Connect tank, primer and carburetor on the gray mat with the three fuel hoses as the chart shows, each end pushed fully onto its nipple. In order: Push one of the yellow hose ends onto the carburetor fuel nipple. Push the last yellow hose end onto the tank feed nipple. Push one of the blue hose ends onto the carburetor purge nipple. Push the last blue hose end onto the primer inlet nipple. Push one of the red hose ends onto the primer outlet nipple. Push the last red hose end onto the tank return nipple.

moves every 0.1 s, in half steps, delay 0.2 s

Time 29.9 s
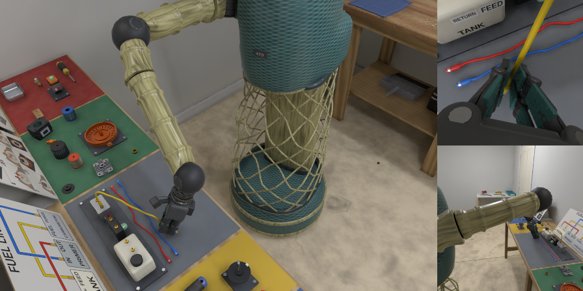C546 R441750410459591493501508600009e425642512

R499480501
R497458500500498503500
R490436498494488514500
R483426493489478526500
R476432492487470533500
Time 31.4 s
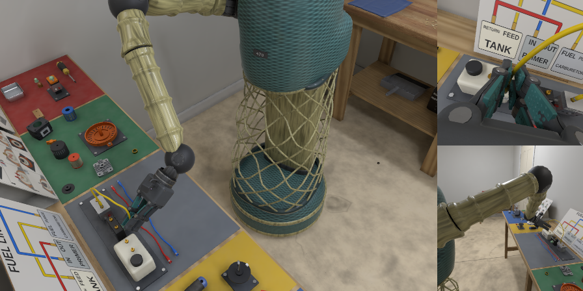C546 R419726398436551443434501575008e427620519

hold
hold
hold
R500502500
R501506499
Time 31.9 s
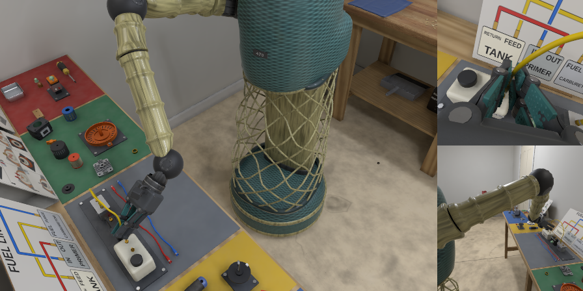C546 R414726394438550440431500572008e426622519

R499508499
R500510500
R500510500
R500510500
R500510500
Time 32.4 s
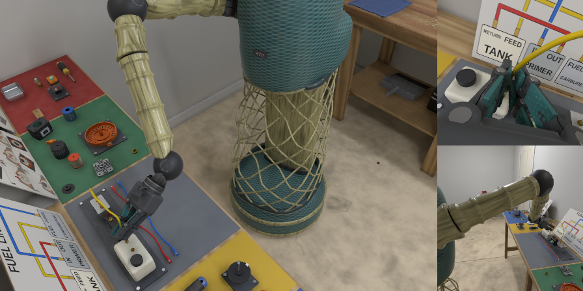C546 R414728394438550440431500572008e426623518

R500514500
R500518500
R499520499
R499524499
R499530499
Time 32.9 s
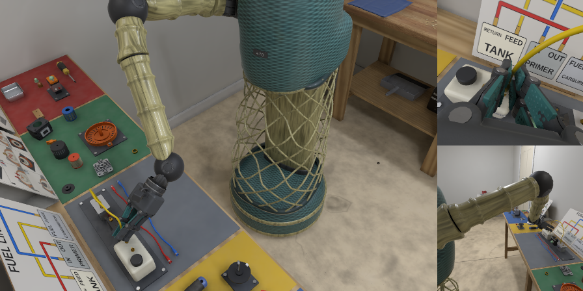C546 R414729394437550440431500572008e426624517

R499534499
R499536499
R499540499
R499544499
R499548499
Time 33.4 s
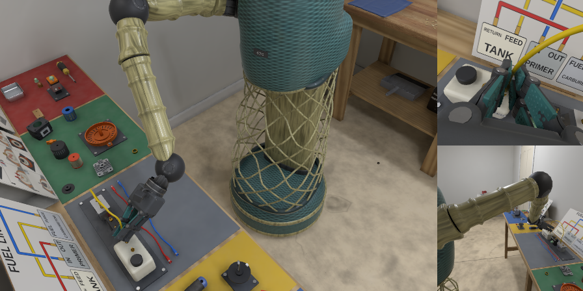C546 R414730394437549440431500572008e426625517

R499506496501500499500
R497506497
hold
hold
hold
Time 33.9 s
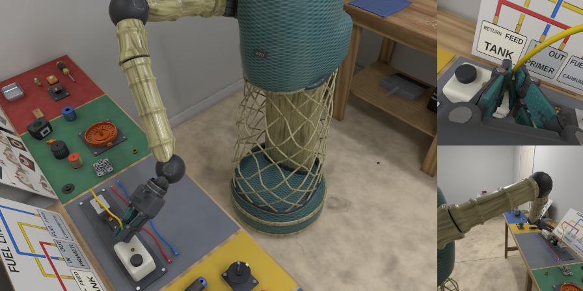C546 R414731394437549440431500572008e427625517

hold
R499502499501498499500
R499496499
hold
hold
